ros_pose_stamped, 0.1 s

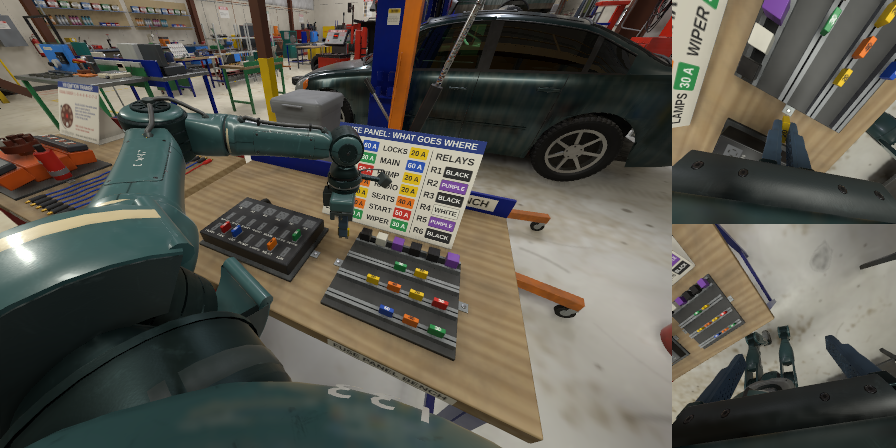R 393 -200 440, 0 0 -100, 0 -100 0, 110. L 413 333 113, 1 0 -100, -82 -57 -1, 8. Base. Head 43 40. Camera 91 58 485, 56 52 -64, 68 -73 0
right_pose: {position: {x: 0.3929, y: -0.2005, z: 0.4398}, orientation: {x: -1.000, y: 0.001, z: 0.000, w: 0.001}}
right_gripper: {position: 0.1100}
left_pose: {position: {x: 0.4128, y: 0.3326, z: 0.1134}, orientation: {x: -0.887, y: 0.461, z: -0.003, w: 0.002}}
left_gripper: {position: 0.0078}
base: {forward: 0.0000, left: 0.0000, turn_left: 0.000}
head: {pan: 0.751, tilt: 0.698}

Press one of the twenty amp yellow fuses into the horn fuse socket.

right_pose: {position: {x: 0.3930, y: -0.2003, z: 0.4401}, orientation: {x: -1.000, y: 0.001, z: 0.000, w: 0.000}}
left_pose: {position: {x: 0.3849, y: 0.3822, z: 0.1176}, orientation: {x: -0.922, y: 0.386, z: 0.002, w: 0.002}}
left_gripper: {position: 0.0000}
base: {forward: -0.0002, left: -0.0001, turn_left: 0.000}
head: {pan: 0.749, tilt: 0.697}
